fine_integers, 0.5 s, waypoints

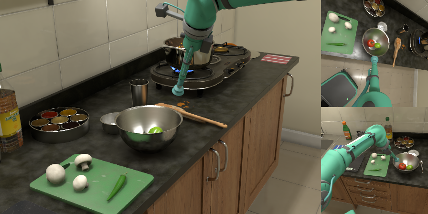R 578 256 1058, 47 8 -88, 82 -39 41, 40. Camera -418 535 1448, 90 -21 -39, -23 -97 -2
57818,25607,105751,23731,15976,6596,4000

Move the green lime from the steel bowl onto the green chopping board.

66579,27116,95073,21109,17847,8107,4000
